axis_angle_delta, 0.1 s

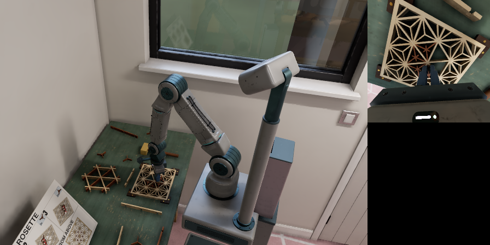R 398 -40 875, 0 0 -100, 62 -78 0, 8. Base. Camera -65 968 2064, 25 -76 -59, -94 -35 5

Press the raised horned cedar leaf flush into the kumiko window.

position: -0.1 -0.1 1.1; rotation: -0.94 -0.33 -0.04 0.3; gripper: 0.9
base: 0.0 0.0 0.0
